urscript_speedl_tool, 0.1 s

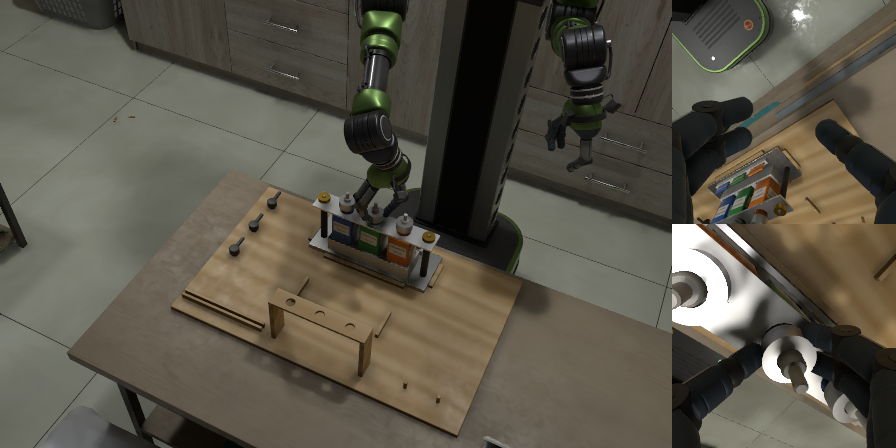R 102 1137 1095, -16 99 -6, -93 -17 -33, 26, tips 0 -21 144, 12 20 146, -12 23 147. L 479 996 1130, -5 99 13, 33 14 -93, 43, tips 0 31 145, 12 -29 146, -12 -30 146. Base. Camera 1298, 1 73 68, 100 -1 0

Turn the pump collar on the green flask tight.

speedl(in_tool([0.000, 0.000, 0.000, 0.04, -0.07, 0.39]), a=5) # right
rq_move(235) # right
set_thumb([0.000, 0.000, 0.000]) # right
set_index([0.000, 0.000, 0.000]) # right
set_middle([0.000, 0.000, 0.000]) # right
speedl(in_tool([0.000, 0.000, 0.000, 0.00, 0.00, 0.00]), a=5) # left
rq_move(168) # left
set_thumb([0.000, 0.000, 0.000]) # left
set_index([0.000, 0.000, 0.000]) # left
set_middle([0.000, 0.000, 0.000]) # left
set_base([0.000, 0.000, 0.00])
